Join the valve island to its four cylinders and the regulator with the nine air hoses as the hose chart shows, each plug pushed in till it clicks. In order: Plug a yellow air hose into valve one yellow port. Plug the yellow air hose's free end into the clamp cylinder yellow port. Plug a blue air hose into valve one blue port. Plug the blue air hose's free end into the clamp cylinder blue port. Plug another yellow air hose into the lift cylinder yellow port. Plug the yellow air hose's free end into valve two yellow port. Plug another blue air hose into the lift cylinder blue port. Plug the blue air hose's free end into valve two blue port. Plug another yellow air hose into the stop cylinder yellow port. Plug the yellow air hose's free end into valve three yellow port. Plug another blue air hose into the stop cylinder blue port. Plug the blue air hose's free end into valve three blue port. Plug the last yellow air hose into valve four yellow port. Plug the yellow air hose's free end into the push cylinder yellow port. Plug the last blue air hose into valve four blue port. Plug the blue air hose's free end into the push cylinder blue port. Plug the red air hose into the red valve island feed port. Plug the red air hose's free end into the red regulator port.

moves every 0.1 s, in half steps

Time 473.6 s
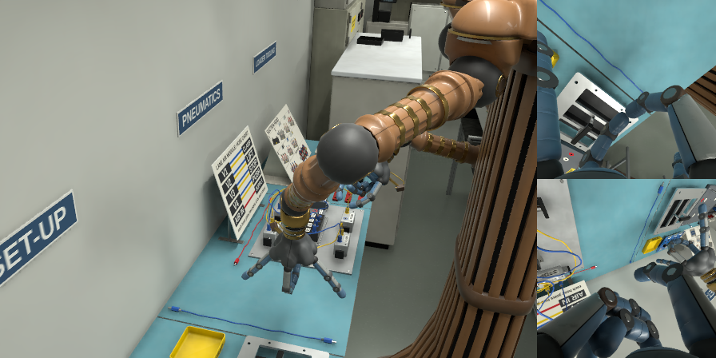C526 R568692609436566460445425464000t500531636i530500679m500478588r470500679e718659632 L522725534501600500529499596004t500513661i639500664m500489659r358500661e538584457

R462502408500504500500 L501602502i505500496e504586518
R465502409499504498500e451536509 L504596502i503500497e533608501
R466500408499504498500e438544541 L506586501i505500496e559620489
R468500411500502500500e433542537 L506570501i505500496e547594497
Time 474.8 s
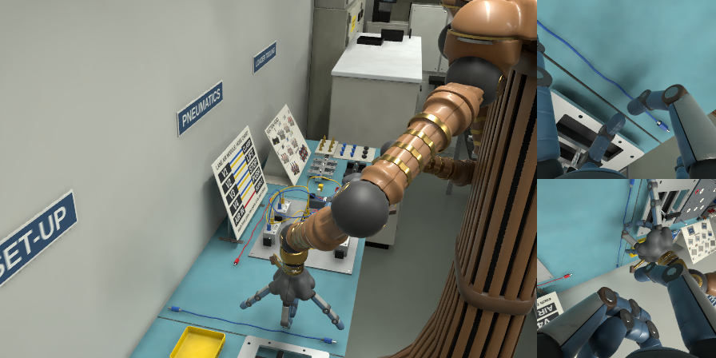C526 R554693576435567463442426466000t500531636i530500679m500478588r470500679e695673635 L522751534500600500529500596011t500515663i644500659m500484663r354500657e547613459

hold
L502498503
R503500505 L501498506
hold
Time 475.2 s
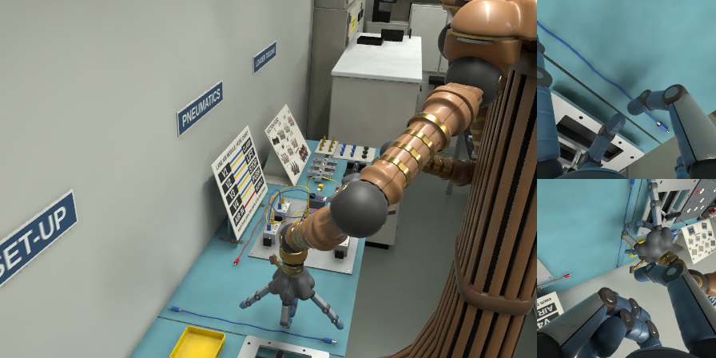C526 R554693576435567463442426466000t500531636i530500679m500478588r470500679e695673635 L522751535500600500529500596011t500515663i644500659m500484663r354500657e547614459

hold
L501500502
L501514502
L501530502500502500500
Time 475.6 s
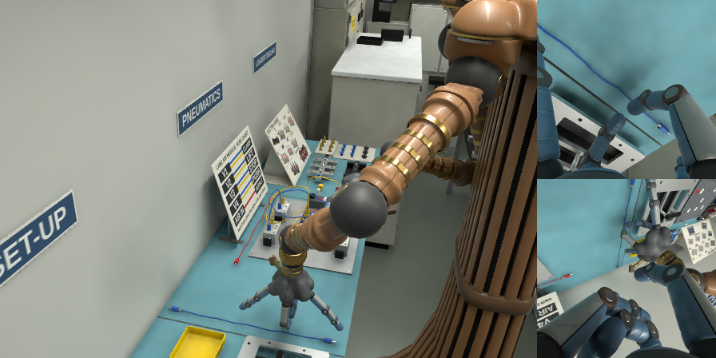C526 R554693576435567463442426466000t500531636i530500679m500478587r470500679e695672635 L522753535500600500529500596011t500515663i644500659m500484663r354500657e547614460

L501540502500504500500e517538508
L500540500e533550503
L502532499e526540505
L502526499498502501500e510524508
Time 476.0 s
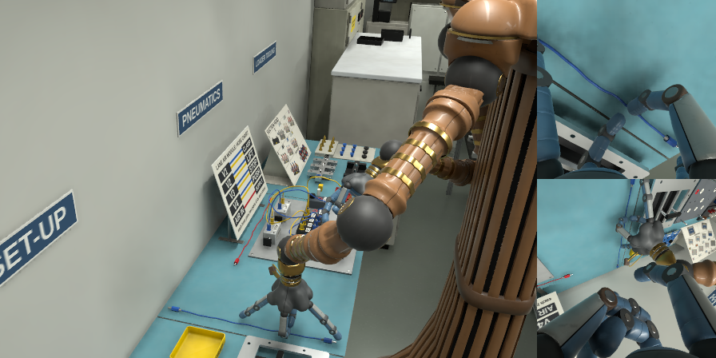C526 R554693576435567463442426466000t500531636i530500679m500478588r470500679e695672635 L522761535501600500531500595011t500515663i644500659m500484663r354500657e551623462

L503524501e504516510
L504522502e503514508
L501510502
L501502502
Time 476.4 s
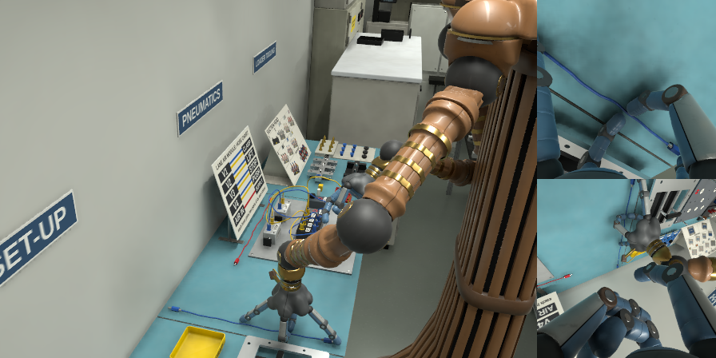C526 R554693576435567463442426466000t500531636i530500679m500478588r470500679e695672635 L522765535501600499532500595011t500515662i644500659m500484662r354500657e551626463

Lt500501501
hold
Lt500498501m500502501
Lt500496501m500504501
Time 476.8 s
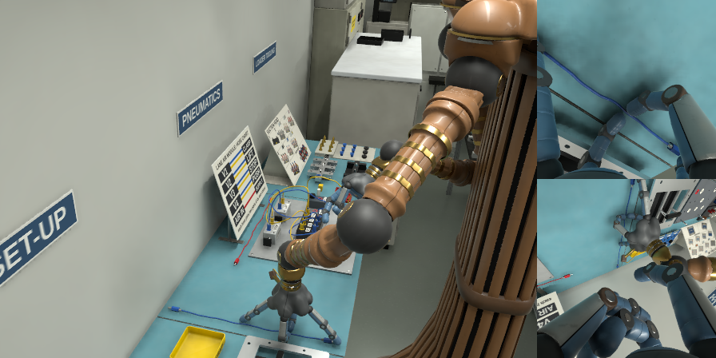C526 R554693576435567463442426466000t500531636i530500679m500478588r470500679e695672635 L522765535501600500532500595008t500513662i644500659m500486662r354500657e551626463

Lt500496501m500504501
Lt500496501m500504501
Lt500496500m500504500
Lt500496500m500505500
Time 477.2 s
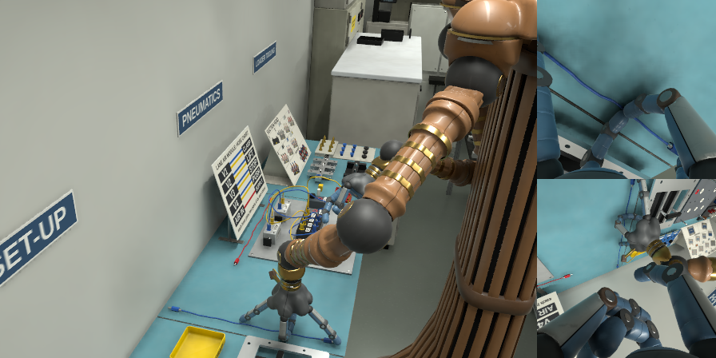C526 R554693576435567463442426466000t500531636i530500679m500478588r470500679e695672635 L522765535501600500532500595000t500508662i644500659m500491663r354500657e551626463

Lt500497497i501500499m500505496r501500502
Lt500489491i498500502m500517486r505500504
Lt500482483i494500505m500527474r508500506
Lt500480482i491500507m500529471r508500506
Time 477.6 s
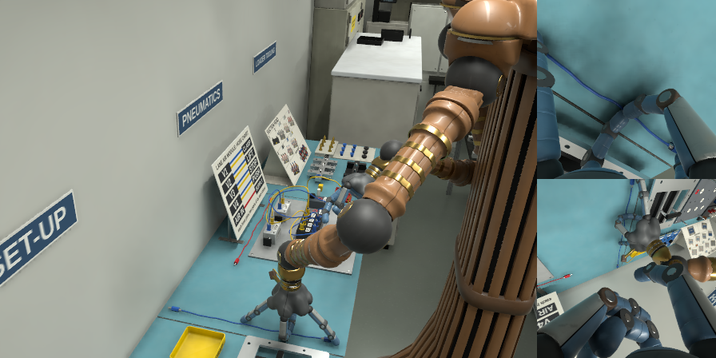C526 R554693576435567463442426466000t500531636i530500679m500478588r470500679e695672635 L522765535501600500532500595000t500507662i641500662m500492662r360500662e551626463

Li491500507r508500506
Li492500506r508500506
Lt500481481i492500505r508500505
Li493500505r508500505
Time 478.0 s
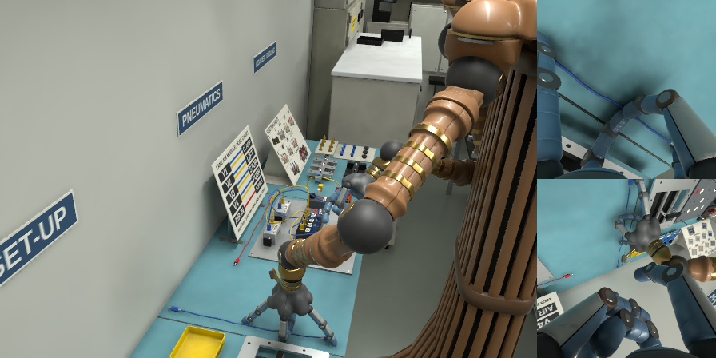C526 R554693576435567463442425466000t500531636i530500679m500478588r470500679e695672635 L521765535499600500532500595000t500507663i635500666m500492662r364500665e552626463

Lr508500505
Li494500504r508500505
L504500500
L504484500
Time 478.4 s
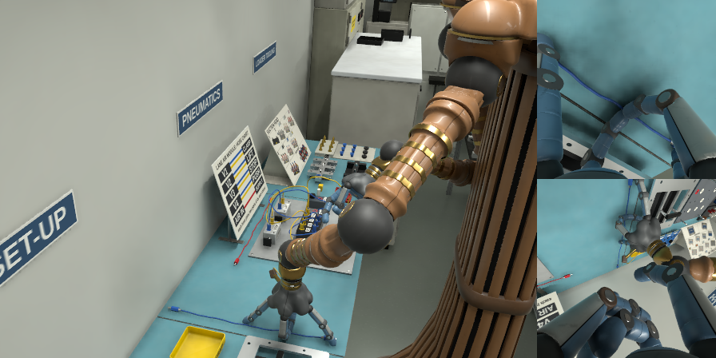C526 R554693576435567463442426466000t500531636i530500679m500478588r470500679e695672635 L522764535499600500532500595000t500507663i632500669m500492662r367500667e552625463

L504464500r507500505
L501450502r506500504
L498444501500502500500r506500504
L497434502500504500500r507500504
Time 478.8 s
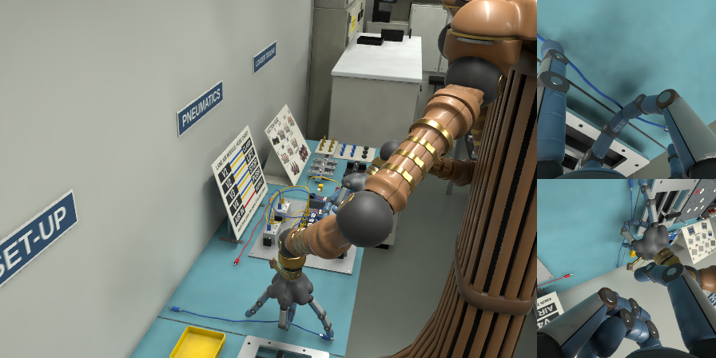C526 R554693576435567463442426466000t500531636i530500679m500478588r470500679e695672635 L521753535500600500532500595000t500507663i624500674m500492662r376500672e550619459

L496420505r507500504
L492406505499504498500r507500504e487442480
L490396506499506498500r506500503
L492392505499506498500
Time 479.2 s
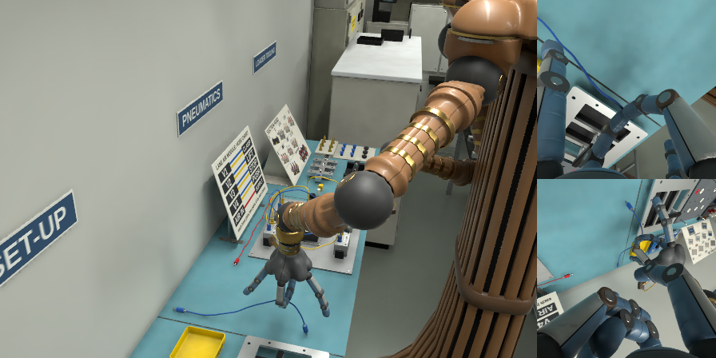C526 R554693576435567463442426466000t500531636i530500679m500478587r470500679e695672635 L519732536500600500536500593000t500507663i624500674m500492662r384500677e547606455

R500502500 L492392505500506500500
R486518492 L487394506502506499500
R471536483500502500500 L484398508501506497500e488430489
R456552475 L479404508499508498500e486436497
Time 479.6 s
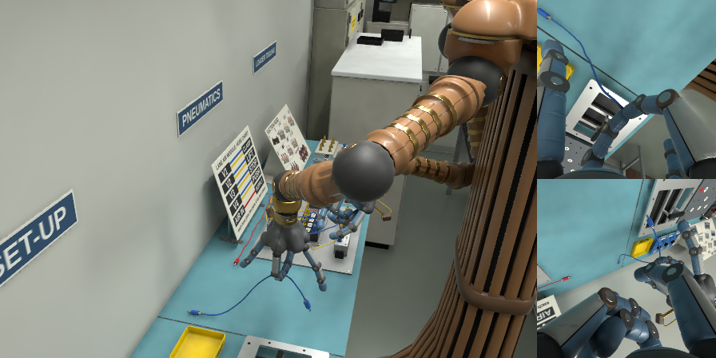C526 R549698573435567464442426467000t500531636i530500679m500478588r470500679e691674635 L516710537500600500540500592000t500507663i624500674m500492662r385500677e545590451

R448564469 L476410510499508498500e487440498
R444570467500502500500 L470414512499508498500e483438506
R441572466 L466420514500508500500e485446507
R440574464 L469430515500508500500e486452508
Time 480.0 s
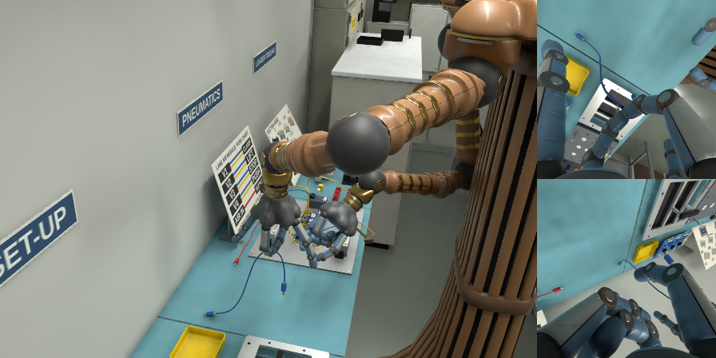C526 R535714566435567465441426467000t500531636i530500679m500478587r470500679e677678635 L508692539500600500546500589000t500507663i624500674m500492662r385500677e542577452

R441576466498502501500 L475440513500506500500
R444576467 L482450509500504500500
R447578467 L492460505
R452574471 L497462502499502498500
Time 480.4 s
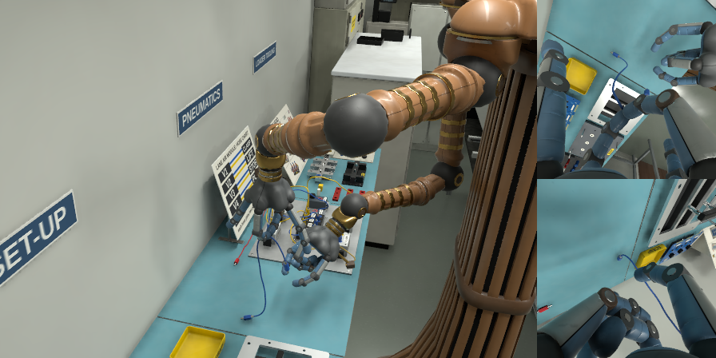C526 R522732558434567465441426468000t500531636i530500679m500478588r470500679e659681638 L505682541500600500548500588000t500507663i623500674m500492662r385500677e540569453

R456568475 L498462501
R467556481 L501464502
R475542487 L504470502
R489522493 L504482502
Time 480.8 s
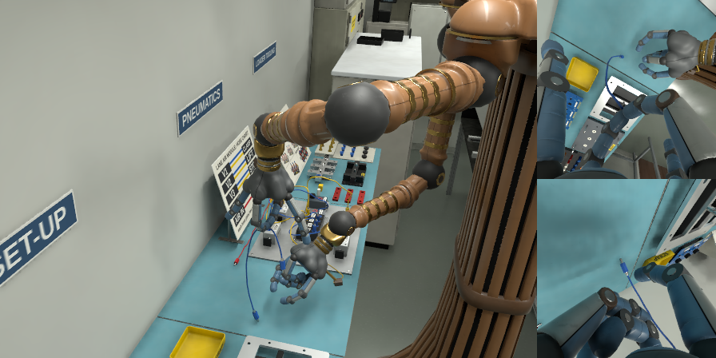C526 R515743554434567465441425468000t500531636i530500679m500478588r470500679e645681641 L504676541500600500549500587000t500507663i623500674m500492662r385500677e541564453

L504492502
hold
hold
R503498501
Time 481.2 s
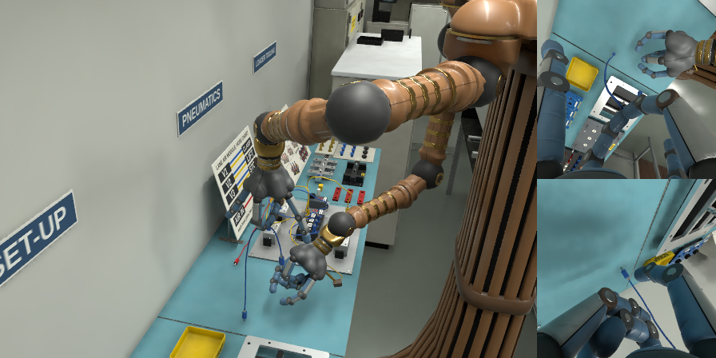C526 R515743554434567465441425468000t500531636i530500679m500478588r470500679e644681642 L504675541500600500549500587000t500507663i623500674m500492662r385500677e541564453

hold
R503498501 L504500502
R504498500
L506498501
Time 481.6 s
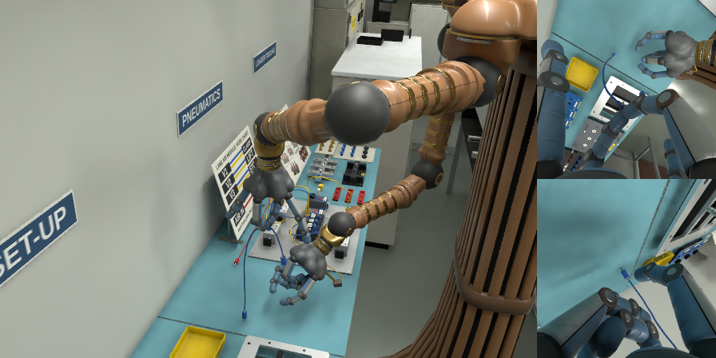C526 R515743554434567465441426468000t500531636i530500679m500478588r470500679e643681642 L504676541501600500549500587000t500507663i623500674m500492662r385500677e540564453

hold
hold
hold
hold
